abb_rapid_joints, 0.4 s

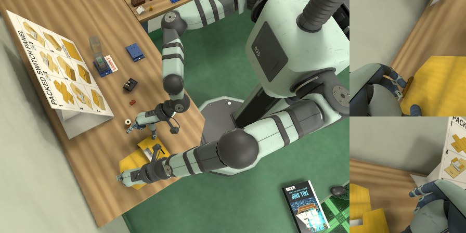R joints 69 11 91 89 51 72 -9, 557 47 60, 36 34 -87, 88 -43 20, 58, tips 16 -8 103, 13 89 104, 5 37 62, -9 34 55. L joints 103 10 13 78 0 19 -19, 638 180 3, 15 -4 -99, -98 11 -15, 21, tips 13 -17 90, 13 -65 92, 5 -37 63, -8 -34 55. Torso joints 738. Base. Camera 568 332 947, -16 -33 -93, -95 31 5
T_ROB_R: MoveAbsJ [69.0,10.5,90.9,89.1,50.5,71.6,-8.5], vmax, fine, tool0;
T_ROB_R: g_MoveTo 58.4;
T_ROB_R: Set_thumb [16.5,-8.2,102.6];
T_ROB_R: Set_index [12.6,88.7,103.7];
T_ROB_R: Set_middle [5.2,36.8,62.1];
T_ROB_R: Set_ring [-8.6,34.1,55.0];
T_ROB_L: MoveAbsJ [102.9,9.6,12.7,78.1,0.3,19.0,-18.7], vmax, fine, tool0;
T_ROB_L: g_MoveTo 20.7;
T_ROB_L: Set_thumb [13.3,-17.4,90.3];
T_ROB_L: Set_index [13.3,-64.8,91.6];
T_ROB_L: Set_middle [5.3,-36.7,62.7];
T_ROB_L: Set_ring [-7.9,-33.7,55.4];
Set_torso [738.4];
Set_base [0.0,0.0,0.0];

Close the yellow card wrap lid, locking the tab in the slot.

T_ROB_R: MoveAbsJ [69.6,9.5,87.0,87.8,47.8,72.4,-8.9], vmax, fine, tool0;
T_ROB_R: g_MoveTo 54.9;
T_ROB_R: Set_thumb [4.8,-5.0,102.3];
T_ROB_R: Set_middle [5.2,36.8,62.2];
T_ROB_R: Set_ring [-8.6,33.9,54.6];
T_ROB_L: MoveAbsJ [102.6,8.9,13.1,76.6,2.0,14.3,-17.6], vmax, fine, tool0;
T_ROB_L: g_MoveTo 24.0;
T_ROB_L: Set_thumb [15.9,-12.6,91.9];
T_ROB_L: Set_index [14.2,-61.8,89.9];
T_ROB_L: Set_middle [5.3,-36.9,62.5];
T_ROB_L: Set_ring [-8.7,-33.7,55.1];
Set_torso [737.4];
Set_base [-0.1,0.0,0.0];
